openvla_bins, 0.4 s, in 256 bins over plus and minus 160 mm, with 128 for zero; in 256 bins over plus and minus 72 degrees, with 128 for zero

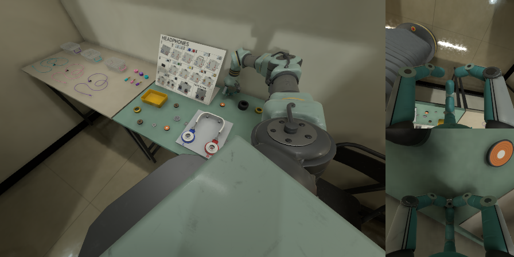R 233 -226 852, 0 56 83, -95 -25 17, 15, tips 0 -15 132, 13 7 133, -14 8 132. L -470 296 261, 0 57 82, -96 23 -16, 22, tips 0 19 133, 17 -10 132, -17 -9 133. Base. Head -41 55. Camera 583, 0 -57 -82

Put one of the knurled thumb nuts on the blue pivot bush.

130 114 101 128 128 128 1 128 129 128 129 128 128 128 128 128 128 128 128 128 128 128 40 128 128 128 128 128 128 128 128 128 128 128 128 128 128
